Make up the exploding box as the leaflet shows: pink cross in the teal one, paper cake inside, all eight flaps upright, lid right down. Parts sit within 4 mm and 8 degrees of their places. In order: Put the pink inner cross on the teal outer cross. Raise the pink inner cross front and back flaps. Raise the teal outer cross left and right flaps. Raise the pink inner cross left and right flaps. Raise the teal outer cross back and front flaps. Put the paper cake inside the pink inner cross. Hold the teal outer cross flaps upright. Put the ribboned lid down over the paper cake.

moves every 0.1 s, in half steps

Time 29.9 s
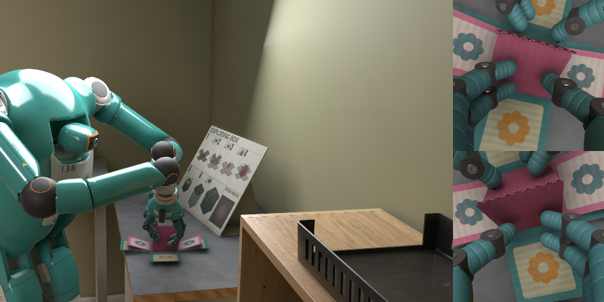C512 R464641615494590542599509495022t500480646i512519647m488519647e401598555 L463642630507583444406488469022t500520646i512481646m488481646e455606735

R501492483492502501500 L497492518514500504500
R503490476485500499500 L497490524527500504500
R505494471480500498500 L497494528535500503500t500501500
R506500467476500497500 L497500530539502504500i500500501
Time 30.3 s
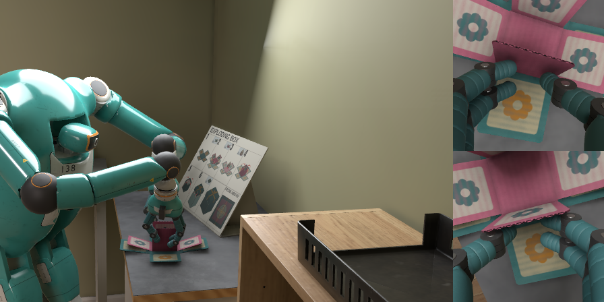C512 R465640610495594533600508494022t500480646i512519647m488519647e402594554 L462640635505591459406491467022t500520645i512481646m488481646e459601732

R505510463472500497500 L497508535540500506500
R505516458467500494500 L495516542540500506500
R505516458469500495500i500501500 L495518544535500505500
R505508463480502498500 L495510537524498503500
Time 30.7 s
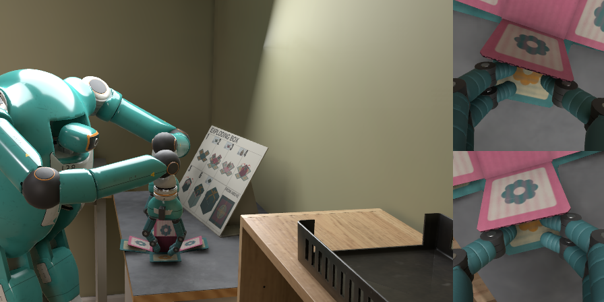C512 R466643600498599511600503492022t500480646i512519647m488519647e404591553 L461643644501599486406496466023t500520645i512481647m488481646e463597726

R506502460489502499500 L493504538518496503500
R505504452489504499500 L494504546515496501500
R505508452489504499500 L494510546511496503500
R505518465491504499500 L495518537509496501500
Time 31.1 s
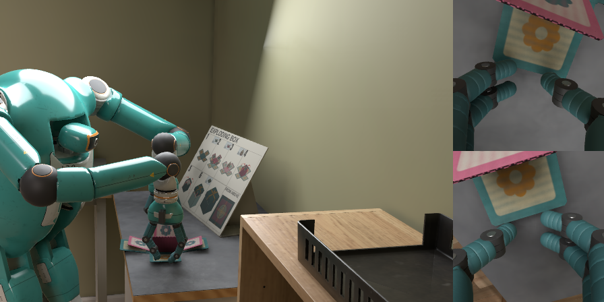C512 R467644591499600503599501490022t500480646i512519647m488519647e403589551 L460645654500600498407499463023t500520645i512481647m488481646e463596729

R504524480494502500500 L496522520
R501524491e499502498 L498524507
R499516503 L501518497
R499508509 L501508491
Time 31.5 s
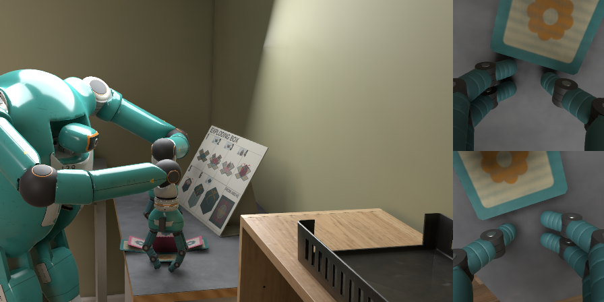C512 R468648588499600500599501489022t500480646i512519646m488519646e403590550 L459649656500600500407500462022t500520645i512481647m488481646e462598731

R498508513 L501504489
R497506511500500500500 L501504491
R497500509t500499500 L501498491t500500501m500500501
R497488509 L501486491
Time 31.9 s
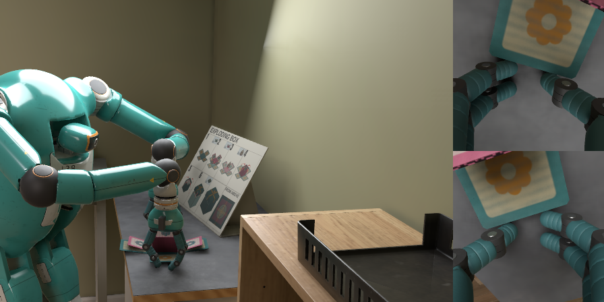C512 R467648590500600500599500489021t500481645i512519646m488519646e403590551 L460649655500600500408500462022t500520645i512482646m488481646e462598729

R499478511t500498500 L503476489i500499500
R500472513 L502470487500502500500
R499474517502498499500t500498501 L501472485e511478484
R498476520 L503476482e516474484
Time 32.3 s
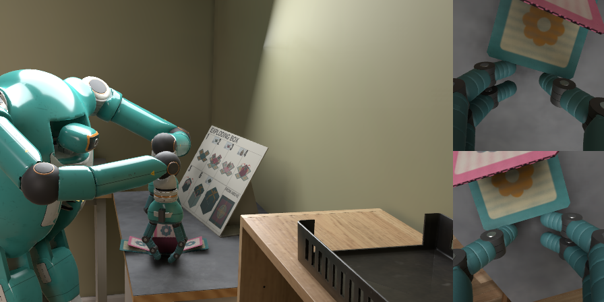C512 R467643591500600499599500489021t500481645i512519646m488519647e404588551 L460644653500600500407500463021t500519645i512480647m488481647e464595726

R499478523 L502478480498502501500t500502500e515474482
R497484524501498502500t500498501i500500501 L502482480e515478480
R499482523503496501500 L504482480497502499500e511478484
R497488522506496500500i500499500 L503488482496504499500
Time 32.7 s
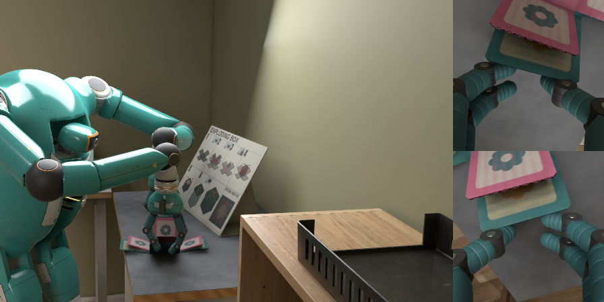C512 R467639596499600500600501491023t500479646i512520647m488519647e406587552 L461639649500600499407499464022t500520645i512480647m488481647e467590723

R497488522513498500500 L503488478487504498500
R496490527520498502500 L503490472480502498500
R496492533524498503500 L504494467474500498500
R495498535525500505500 L505498465469500495500
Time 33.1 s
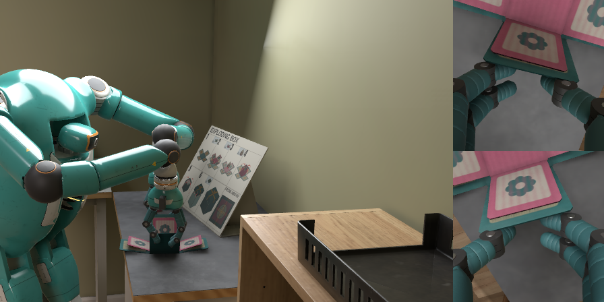C512 R466636602498599513600503493023t500479646i512519647m488519647e405588552 L461637642501599486406496466023t500520645i512480647m488481647e466591724

R495502535523502505500 L504500467467500494500e478536528
R496504533522500503500 L503504470465500497500
R497508528521500501500t500501499 L501508472465498497500i500501500
R496508527517500501500 L505508475469498495500
